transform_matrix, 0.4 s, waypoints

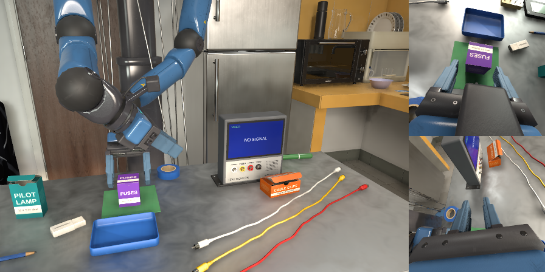R 528 -56 135, -16 76 -63, 99 9 -14, 27. L 465 -145 42, 75 -13 -64, -17 -99 0, 74. Base. Camera 1113 -217 366, -88 36 -32, 38 93 0
right matrix: 0.050 0.986 -0.158 0.528 0.648 0.088 0.757 -0.056 0.760 -0.140 -0.634 0.135; gripper: 0.027
left matrix: 0.633 -0.171 0.755 0.465 -0.108 -0.985 -0.134 -0.145 0.766 0.003 -0.642 0.042; gripper: 0.074
base: 0.000 0.000 0.000

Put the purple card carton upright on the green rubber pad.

right matrix: 0.050 0.987 -0.152 0.540 0.648 0.084 0.757 -0.067 0.760 -0.136 -0.636 0.164
left matrix: 0.633 -0.171 0.755 0.464 -0.107 -0.985 -0.134 -0.137 0.767 0.004 -0.642 0.081
